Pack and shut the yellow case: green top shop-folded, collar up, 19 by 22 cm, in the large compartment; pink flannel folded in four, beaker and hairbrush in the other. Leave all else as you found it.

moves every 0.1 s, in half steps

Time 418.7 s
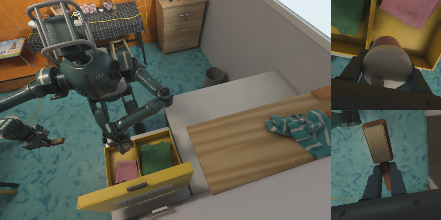C560 R340689311500600500526500404015e272653339 L433709313500600500404500473063e493656359

L477522483
L484540488500498500500
L489554492
L491558495e491520493
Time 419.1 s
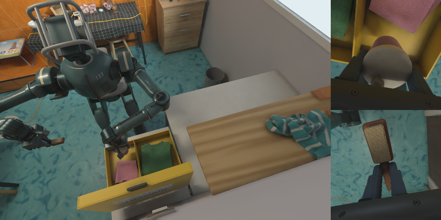C560 R340689311500600500526500404015e272653339 L429717310500600500404500472063e489661356

Re498494502 L495552497
L500540498
L502536502
L500532502
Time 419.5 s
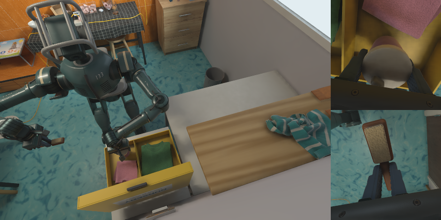C560 R340689311500600500526500404015e272652339 L428728310500600500404500472063e488664355

L500526500
L500520500
L500512500
hold
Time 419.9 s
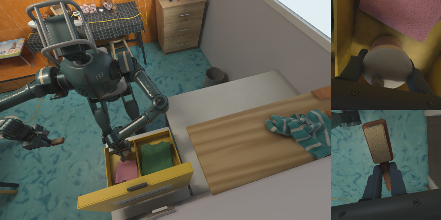C560 R340689311500600500526500404015e272652339 L428732310500600500404500472063e488666355

hold
hold
L500502500
L500504500
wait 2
L500502500500500500514
L500500500
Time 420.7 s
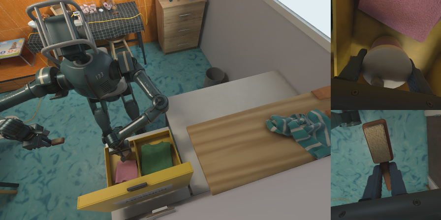C560 R340689311500600500526500404015e272652339 L428732310500600500404500472070e488667355

hold
hold
hold
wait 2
R512500496 L500466500
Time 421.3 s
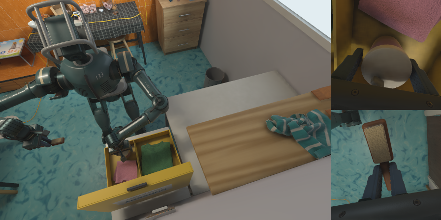C560 R340689311500600500526500404015e272652339 L428732310500600500404500472077e488667355

R525500492 L500434500
R533500489 L500426500
R536500487 L500432500
R538500484500498500500 L500438500
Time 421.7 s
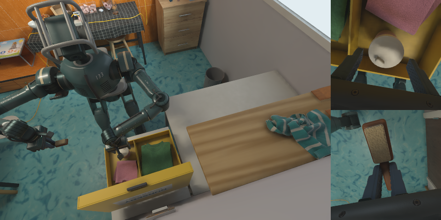C560 R346689309500600500526500404015e277651333 L428717309500600500404500472077e489660355

R542500484498498500500 L502446502500502500496
R550502481494500499500 L507452503496508499500
R555502478491500497500 L513458506493516497497
R561504473489500496500 L526462510491518497500
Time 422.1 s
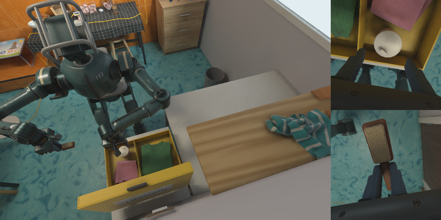C560 R357689305501600497527497404015e286650326 L430706310501600497402500478070e490655357

R564506470489500496500 L536466513491518497497
R570508469490498498500 L545468516491518497500e538476537
R574510467490498498500 L551470519493518497496e541478542
R576512465489500496500 L554470520493520497500e541490544
